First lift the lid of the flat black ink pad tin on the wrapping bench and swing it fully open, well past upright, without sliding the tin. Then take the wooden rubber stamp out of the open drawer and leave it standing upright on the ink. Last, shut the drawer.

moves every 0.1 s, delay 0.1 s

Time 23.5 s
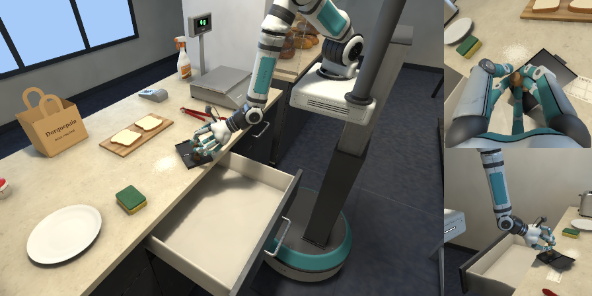C538 R473647443416553491547580536032t500473646i518494649m509513648r483523647l480493649e552516463

Ri499501499m499499499l502501499
Ri499500500m500501500l501500500
Rt500499500i501500500r500501500l499500500
Rm501501500r499501500l499500500
Rt500498500i501500500m501501500r499502500
Rt500498500i502499500m501502500r498502500l499500500
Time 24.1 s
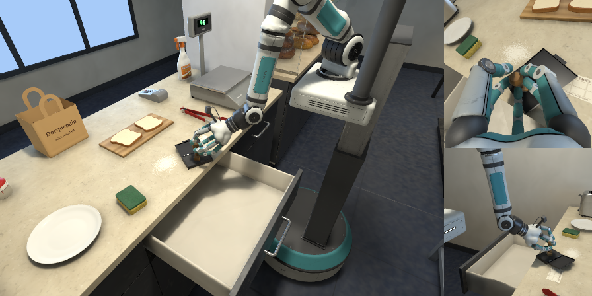C538 R473647443416554491547580536034t500472646i519494649m510514648r483524647l479493649e552516464

Rt500495500i505498499m503504500r497504500l495498499
Rt500492500i509497498m507509499r495506500l491497498
Ri511496498m508510499r496505500l489497498
Rt500497500i509497499m507509500r498502500l493498499
Rt500501500
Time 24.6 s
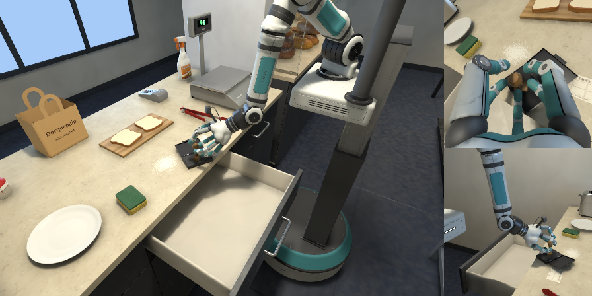C538 R473647443416554491547580536052t500463647i528491647m516523647r478530647l470490647e552516464

Rt500502500m502503500r501498500
Rt500503500r502498500
Rr502498500
Rr502498500
R503498501r501499500
R509494501
R518488502
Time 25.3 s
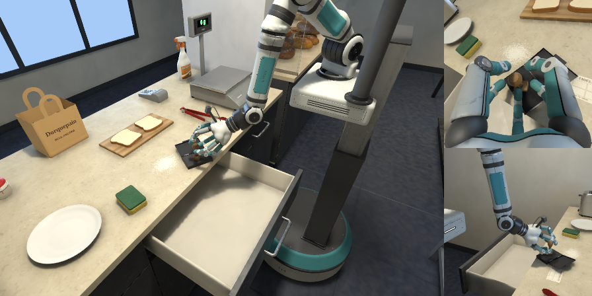C538 R473647443416554491547580536051t500467646i532490647m519527647r480527647l468490647e552516464

R523485502
R524484502
R518488502
hold
R502499501
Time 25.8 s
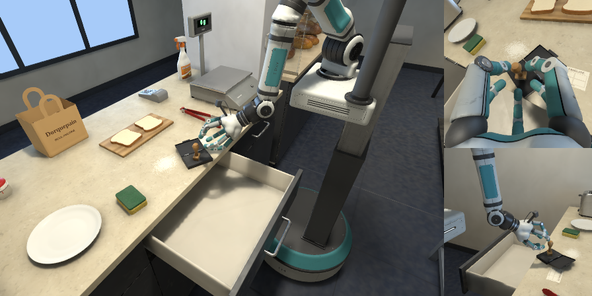C538 R483641444416553491547580536051t500467646i532490647m519527647r480527647l468490647e559509464

hold
hold
R507501487501498500500t500503500i496501500m498497500r502497500l504501500
R513504471502495499500t500505500i495502500m497496500r503496500l506502500
R517506458503493498500i495502500m497496500r503496500
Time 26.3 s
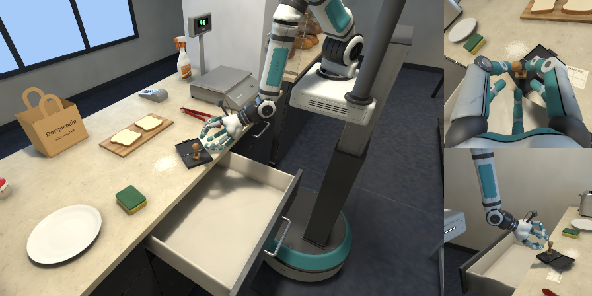C538 R485641443416554491547580537049t500467646i531490647m519527647r481527647l469490647e560509463

R520508453504492498500t500505500i494502500m497495500r503496500l506502500
R521508451504491499500t500505500i494502500m497495500r503496500l506502500
R521508450504491498500t500505500i494502500m497495500r503496500l506502500
R521508450504491498500t500505500i494502499m497495499r503495499l506502499
R521508450503491498500t500505500i494502499m497495499r503495499l506502499
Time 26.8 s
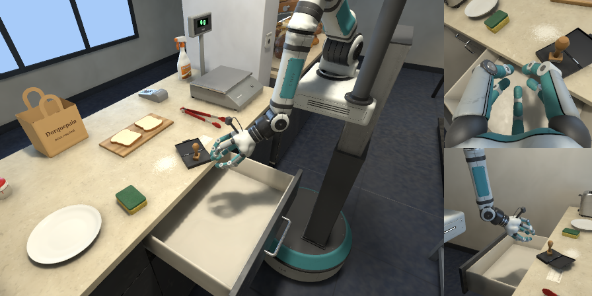C538 R495646417420557483543575549034t500475646i523493647m515520647r485521647l478493647e566512450

R521508450503491498500t500505500i495502500m497496500r503496500l506502500
R521508450504491498500t500505500i495501500m497497500r503497500l505502500
R520507450504491498500t500505500i495501500m497497500r503497500l505502500
R520508450504491498500t500505500i495501500m497496500r503496500l506502500
R520508450503491498500t500505500i495502500m497496500r503496500
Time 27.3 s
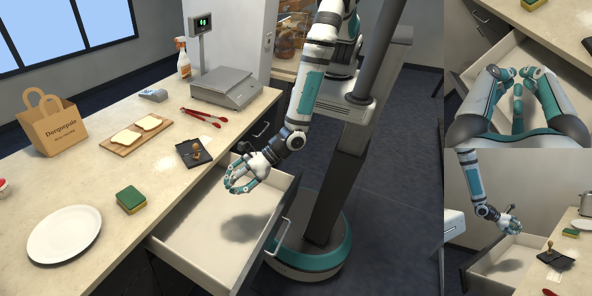C538 R506650390425561475537570561019t500483647i516495647m510514646r489515646l486496647e575518438

R521508451503491498500t500505500i495502500m497496500r503496500
R520507451504491498500t500504500m497496500r503496500
R520507450504491498500t500502499i497501498m499498499r501498499l504501498
R520508450503491498500t500504498i493502497m497495497r503495497l507502497
R520508451503491498500t500501499i498500499m499499499r501498499l502500499
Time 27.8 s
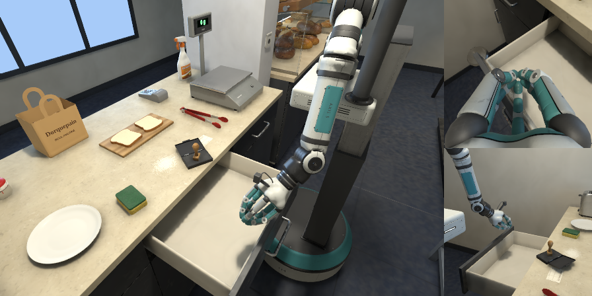C538 R518655362432566468528564572009t500488647i511497647m507510647r493511647l489497647e582525428

R520510451503491498500t500504498i494502497m497495497r503495497l505501497
R519513453503491498500l505501497
R516522458503492498500
R513532464503493498500m497496498r503496498
R508542477
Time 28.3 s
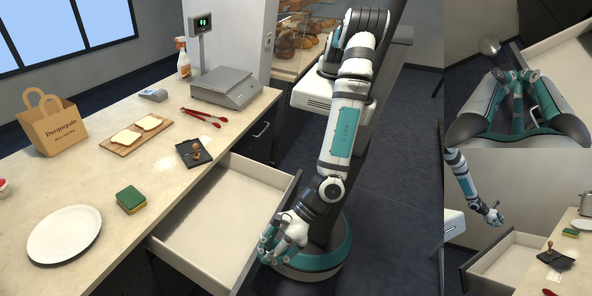C538 R529663336439570463518558579007t500489647i510497647m506509646r493510646l491497647e587539419

R503548489500497499500
R499551499
R495549504
R487537510
R479523516
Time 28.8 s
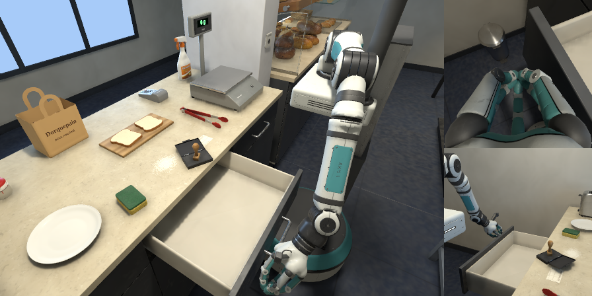C538 R531689329442572461515556582007t500489647i510497647m506509647r493510647l491497647e586563414

R471509520499502501500i495502497l504502497
R467503523499505502500
R459500528499507503500
R454499532499508504500i496503497
R451499534498511504500t500503498
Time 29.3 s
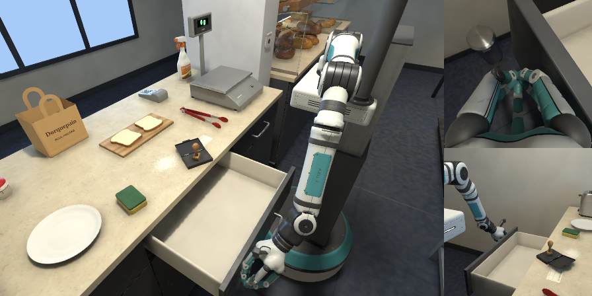C538 R516695338438570464518557580006t500489647i509496647m506509646r493510647l490497646e578569417

R451499533498512505500
R452499532498513506500
R452499533499514506500i497503498
R452499533499514506500
R452499533500513506500t500503498
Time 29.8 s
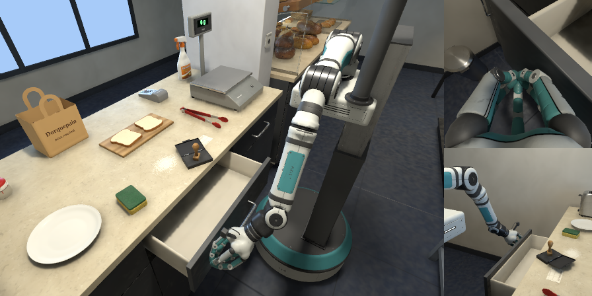C538 R490695354425563477529561574007t500488646i508496646m506509646r493510647l491497646e568574422

R452499533500512505500i498503498
R452499533500511504500
R453498533500509504500i499504498
R456498531500507503500t500503498
R466498525500505502500m497496498l504502498
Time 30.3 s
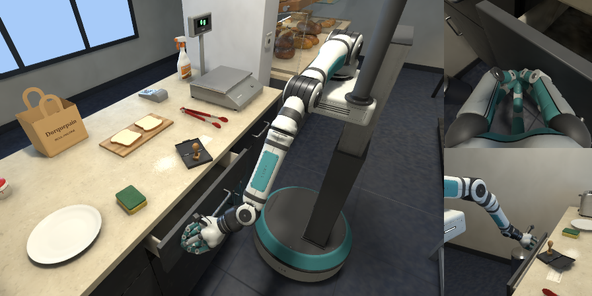C538 R465695369417556493538563568007t500488646i508497646m506509646r493510647l491497646e560585429

R476498518t500502499
R483498513t500502499
R486499511i499503499
R492498507
Rl503502498
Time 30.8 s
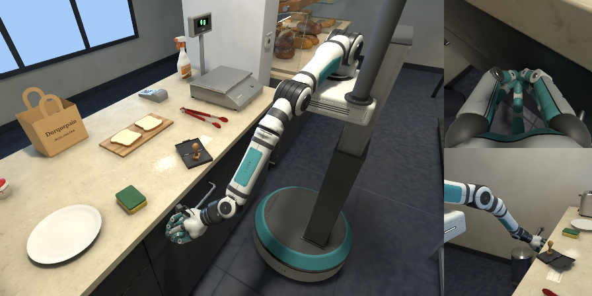C538 R451695378416555497539564566007t500488646i510498646m506509647r493510647l491497646e555591435

Rm496495497
R501499501
R501499501i499503498
hold
hold
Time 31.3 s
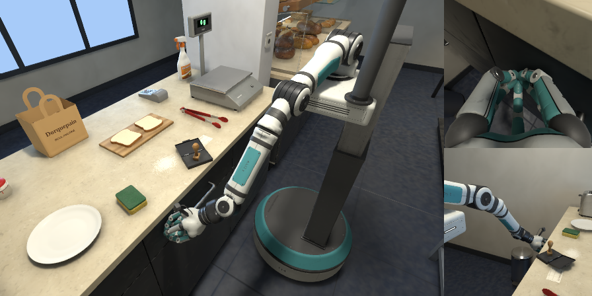C538 R450695378416555497539564566007t500488646i510498646m506509647r493510647l490497646e554591435

hold
R502498502m496496497r503496497
hold
hold
R501498502
Rr503496498
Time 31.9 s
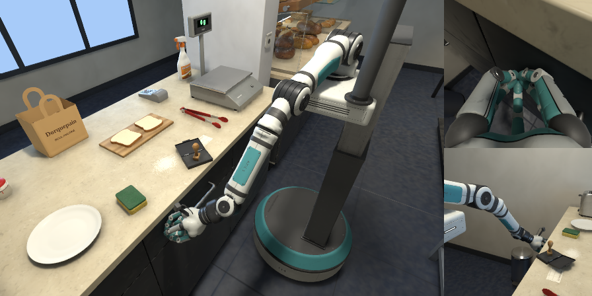C538 R451695378416555497539564566007t500488646i510498645m505509647r493510646l490497646e554591435

R501498501
R507496497t500498500i503502500m499499498r500499499l499501499
R518491491t500484502i518497503m508511501r491511501l484496502
R527485484t500473501i533492502m517524500r483523500l468490501
R533482481t500467500i534489501m520527500r481526500l466489500
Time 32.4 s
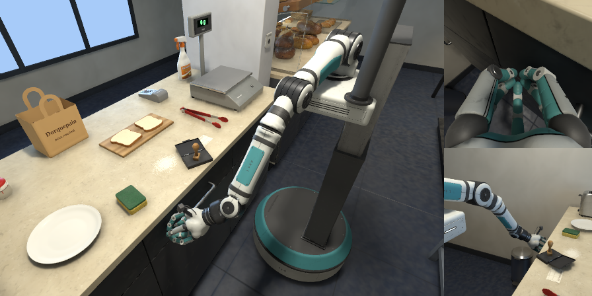C538 R455693376416555497539564566021t500479647i519497647m508514647r489514647l483496647e555587433

R533484481r485520499
R528486484i511495499m509511500
R519490490m504505500r497505500
Ri500498499m502502500l499499500
hold
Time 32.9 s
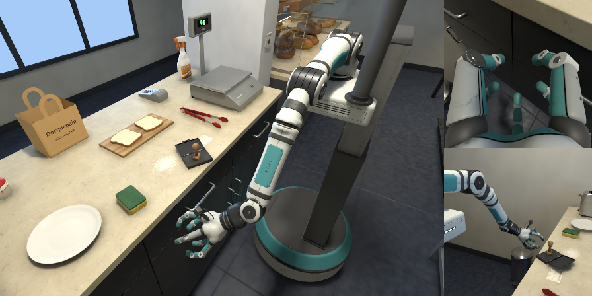C538 R469686367416555497539564566079t500451646i547487647m527538647r472538646l454486647e562577426

R500499501t500501500
hold
Rm501500500
Ri499500500
R500499501
hold
R500499501
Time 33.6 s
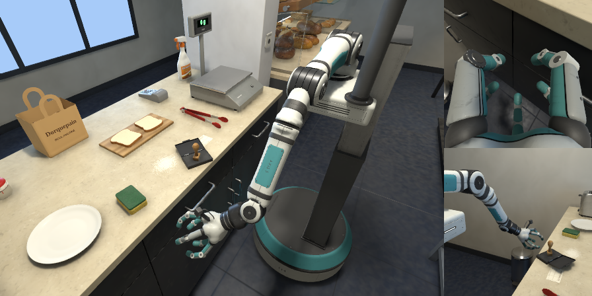C538 R469686367416555497539564566080t500452646i546486646m528538647r472539647l454485647e562577426

hold
hold
hold
hold
hold
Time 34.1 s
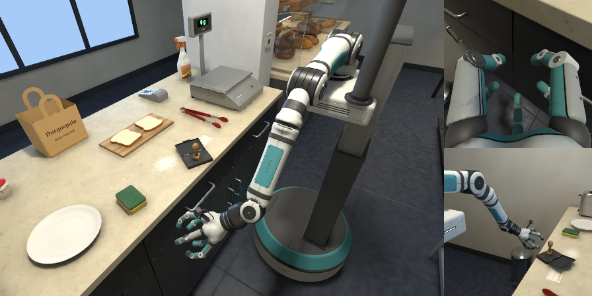C538 R469686367416555497539564566080t500452646i546486646m528538647r472539647l454485647e562577426

hold
hold
hold
hold
hold
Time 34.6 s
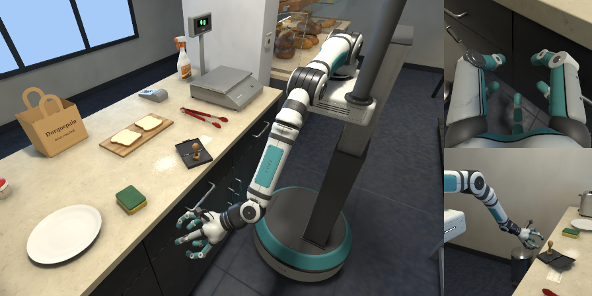C538 R469686367416555497539564566080t500452646i546486646m528538647r472539647l454485647e562577426

done
